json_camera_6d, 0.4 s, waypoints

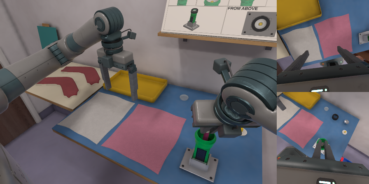R 193 102 473, 11 41 91, 99 -1 -11, 13. L -69 -3 658, 8 81 58, 79 31 -53, 128. Base. Camera 560, -8 -81 -58
{"right": {"position": [0.193, 0.102, 0.473], "rotation": [0.031, -0.913, 0.407, 0.994, -0.015, -0.109], "gripper": 0.013}, "left": {"position": [-0.069, -0.003, 0.658], "rotation": [0.611, -0.497, 0.615, 0.788, 0.306, -0.535], "gripper": 0.128}, "base": [0.000, 0.000, 0.000]}

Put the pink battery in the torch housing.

{"right": {"position": [0.194, 0.116, 0.483], "rotation": [0.031, -0.913, 0.407, 0.994, -0.015, -0.109], "gripper": 0.000}, "left": {"position": [-0.069, -0.003, 0.658], "rotation": [0.611, -0.497, 0.616, 0.788, 0.306, -0.535], "gripper": 0.128}, "base": [0.000, 0.000, 0.000]}
